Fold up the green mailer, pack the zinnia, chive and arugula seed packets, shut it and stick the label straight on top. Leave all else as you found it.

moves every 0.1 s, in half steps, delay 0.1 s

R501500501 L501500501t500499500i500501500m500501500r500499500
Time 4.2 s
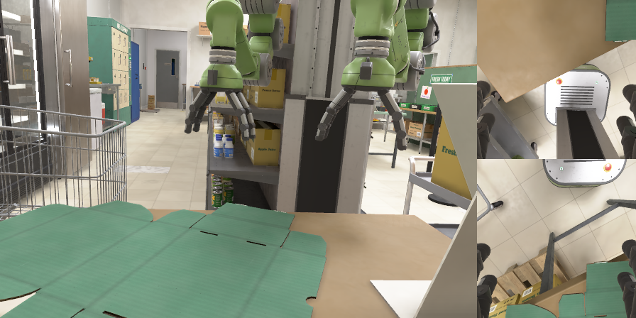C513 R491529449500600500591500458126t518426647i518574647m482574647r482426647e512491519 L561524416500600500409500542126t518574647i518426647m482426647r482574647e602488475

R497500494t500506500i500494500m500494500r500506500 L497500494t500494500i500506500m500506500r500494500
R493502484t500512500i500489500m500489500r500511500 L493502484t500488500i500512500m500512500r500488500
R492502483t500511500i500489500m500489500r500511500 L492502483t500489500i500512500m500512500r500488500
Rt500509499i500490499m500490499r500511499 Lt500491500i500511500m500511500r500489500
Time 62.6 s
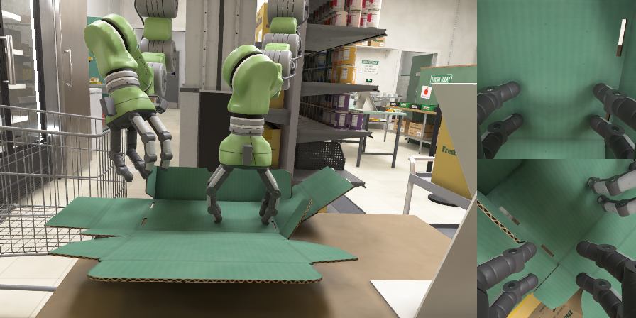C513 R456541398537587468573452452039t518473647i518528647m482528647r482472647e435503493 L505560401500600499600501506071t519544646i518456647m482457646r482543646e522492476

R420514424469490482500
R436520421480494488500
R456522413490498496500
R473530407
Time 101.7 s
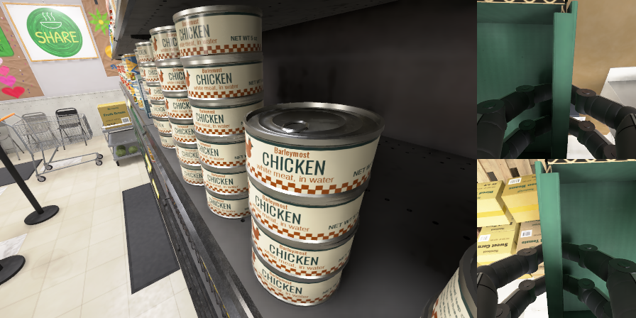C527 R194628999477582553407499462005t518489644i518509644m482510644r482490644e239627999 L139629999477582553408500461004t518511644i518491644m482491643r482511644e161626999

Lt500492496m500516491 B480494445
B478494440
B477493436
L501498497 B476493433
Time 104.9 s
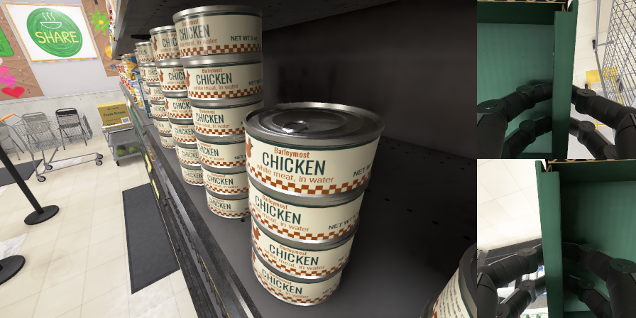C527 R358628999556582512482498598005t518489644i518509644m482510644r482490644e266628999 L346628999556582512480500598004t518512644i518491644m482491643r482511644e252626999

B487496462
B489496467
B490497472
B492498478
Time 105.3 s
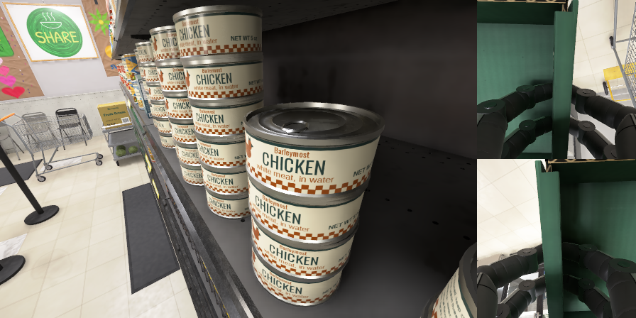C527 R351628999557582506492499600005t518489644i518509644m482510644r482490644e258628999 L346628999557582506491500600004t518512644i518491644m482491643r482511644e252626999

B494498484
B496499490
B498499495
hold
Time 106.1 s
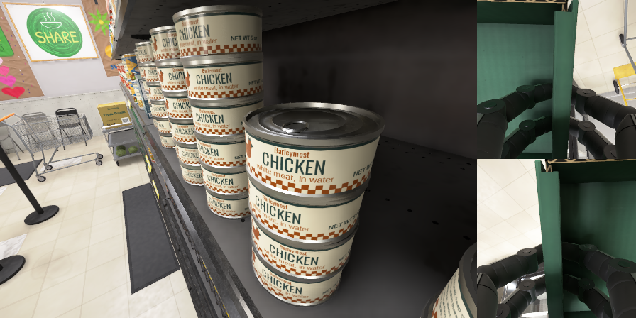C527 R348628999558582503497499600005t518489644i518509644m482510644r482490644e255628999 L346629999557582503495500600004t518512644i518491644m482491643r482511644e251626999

hold
B503500500
B507500500
B512500500
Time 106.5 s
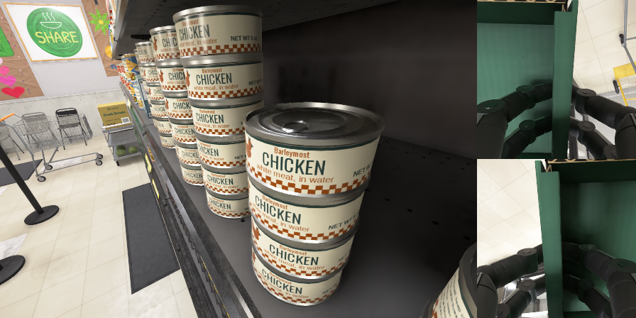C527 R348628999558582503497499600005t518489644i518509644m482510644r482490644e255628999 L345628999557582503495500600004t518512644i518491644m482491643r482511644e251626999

B517501500
B521501500
B525501500
B529501500
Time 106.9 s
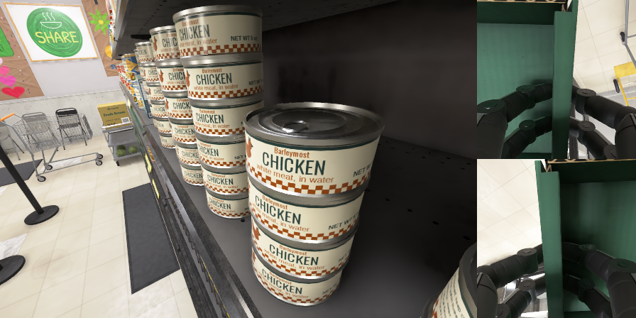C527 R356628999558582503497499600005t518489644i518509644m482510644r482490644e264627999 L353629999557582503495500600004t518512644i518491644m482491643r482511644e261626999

B533501499
Li500510496r500486494 B537501499
B540501500
R500500500 L500500500 B544502500
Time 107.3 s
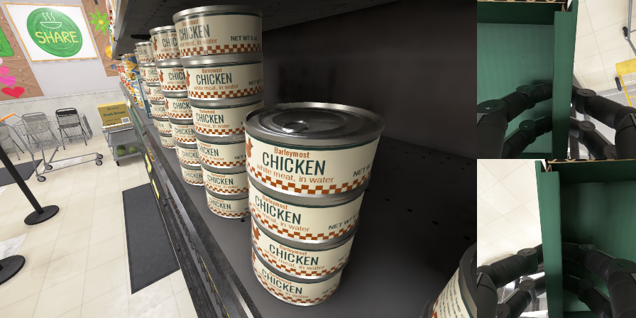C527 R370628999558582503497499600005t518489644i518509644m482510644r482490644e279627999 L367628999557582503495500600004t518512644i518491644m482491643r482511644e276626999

B547502499
B550502499
B552501500
B554501500
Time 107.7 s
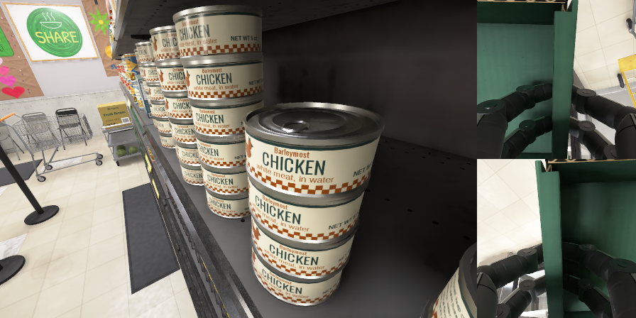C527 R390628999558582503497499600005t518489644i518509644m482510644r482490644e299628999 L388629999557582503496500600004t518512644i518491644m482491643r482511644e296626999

B557502499
B559502499
B560502500
B561502500
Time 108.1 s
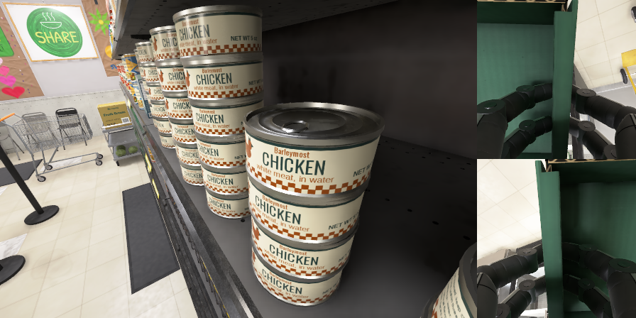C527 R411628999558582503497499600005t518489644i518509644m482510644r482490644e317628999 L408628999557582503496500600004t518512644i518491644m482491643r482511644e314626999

B562502499
Rm499485492r499514494 B563502499
B563502500
B562502500
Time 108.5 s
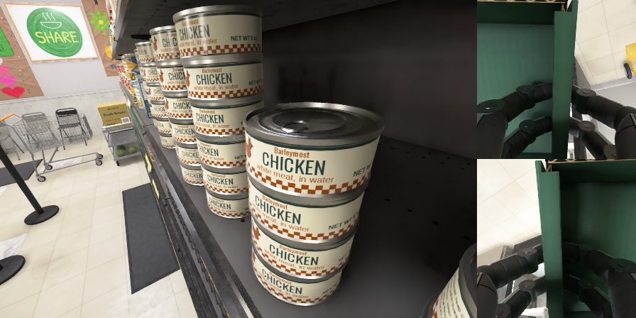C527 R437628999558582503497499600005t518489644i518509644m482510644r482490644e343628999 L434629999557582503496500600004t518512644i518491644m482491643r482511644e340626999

B562502499
B562502499
B561502500
B559502500
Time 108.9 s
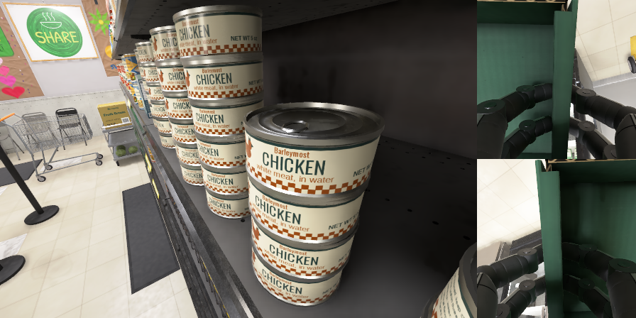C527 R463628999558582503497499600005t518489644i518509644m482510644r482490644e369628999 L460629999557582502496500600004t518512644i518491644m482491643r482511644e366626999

B557502499
B555502499
B553502500
B551501500
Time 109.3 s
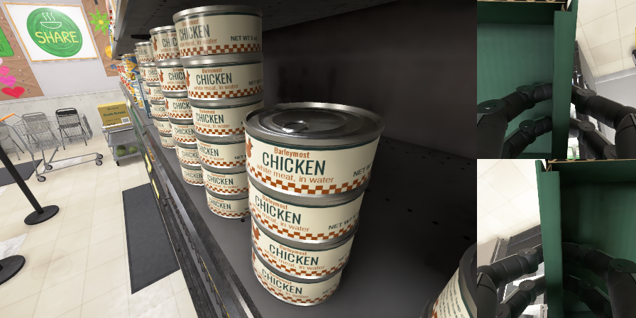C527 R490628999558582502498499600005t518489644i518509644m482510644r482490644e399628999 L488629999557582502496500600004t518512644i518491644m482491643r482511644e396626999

B548501499
B545501499
B542502500
B539501500
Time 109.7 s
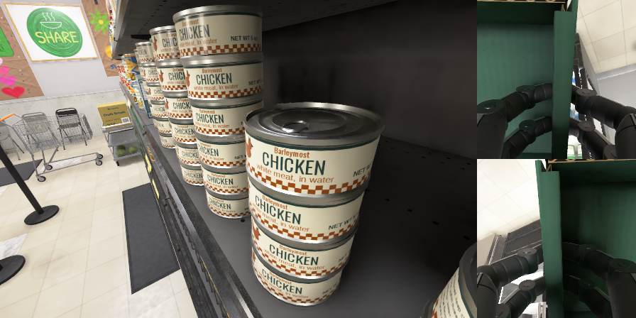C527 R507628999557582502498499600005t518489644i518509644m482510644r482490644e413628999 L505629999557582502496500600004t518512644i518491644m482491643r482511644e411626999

B535501500
B530501500
B526501500
B522501499
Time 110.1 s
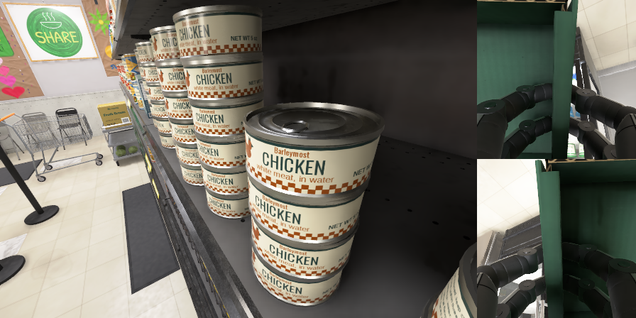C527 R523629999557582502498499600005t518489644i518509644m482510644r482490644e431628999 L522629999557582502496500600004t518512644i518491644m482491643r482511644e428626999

B518501500
B514501500
B509500500
B505500500
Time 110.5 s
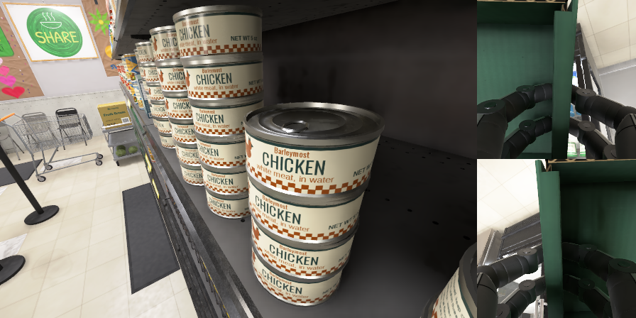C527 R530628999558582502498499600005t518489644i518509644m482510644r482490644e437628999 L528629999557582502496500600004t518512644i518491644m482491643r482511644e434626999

B502500499
B503500497
B506500495
B511500492
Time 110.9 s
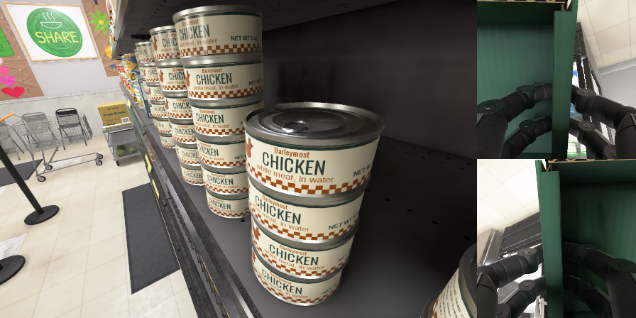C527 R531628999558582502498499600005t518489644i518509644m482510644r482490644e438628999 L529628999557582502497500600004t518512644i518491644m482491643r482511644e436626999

B515500489
B518501486
B521501484
B525501481
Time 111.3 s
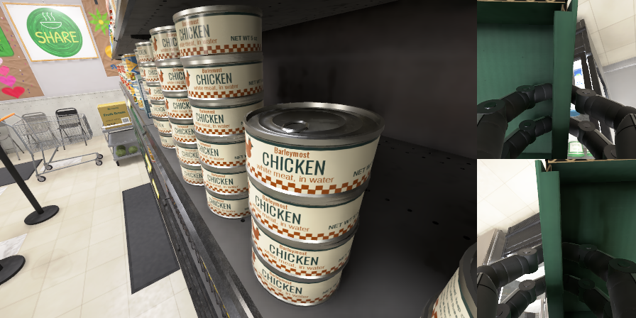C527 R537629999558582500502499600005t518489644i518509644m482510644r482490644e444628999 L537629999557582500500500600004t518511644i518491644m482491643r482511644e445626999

B528500479
B531500476
B534500474
B537501472
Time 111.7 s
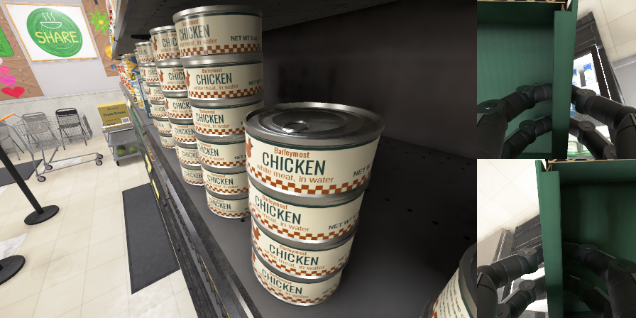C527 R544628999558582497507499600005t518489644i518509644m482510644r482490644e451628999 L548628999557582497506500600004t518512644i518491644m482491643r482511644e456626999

B540501470
B543501467
B546500465
B548500463
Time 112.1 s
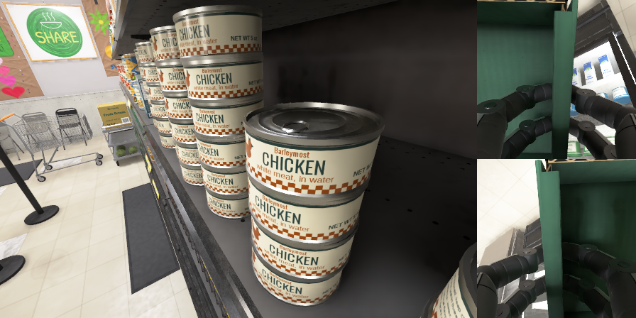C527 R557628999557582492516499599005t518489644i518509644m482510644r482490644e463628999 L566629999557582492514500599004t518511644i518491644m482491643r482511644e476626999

B550500461
B552500460
B554500459
B556500457
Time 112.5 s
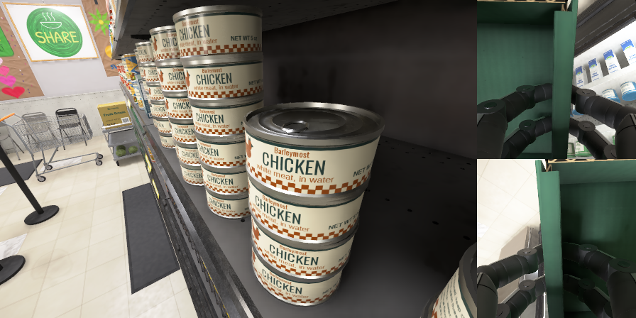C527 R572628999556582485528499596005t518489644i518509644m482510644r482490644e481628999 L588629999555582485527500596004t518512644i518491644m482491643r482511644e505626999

B558500455
B559500454
Li500509497r500486495 B560500454
Rt501510495i499487494m499485493r499513494 B562500453
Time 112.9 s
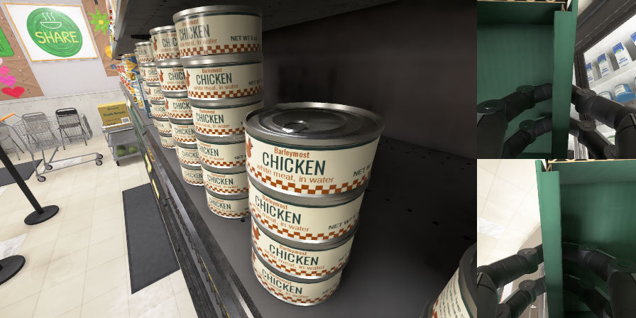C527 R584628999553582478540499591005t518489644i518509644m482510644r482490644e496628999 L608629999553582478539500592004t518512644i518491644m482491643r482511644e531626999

B563500452
B563500452
B563499452
B564499451
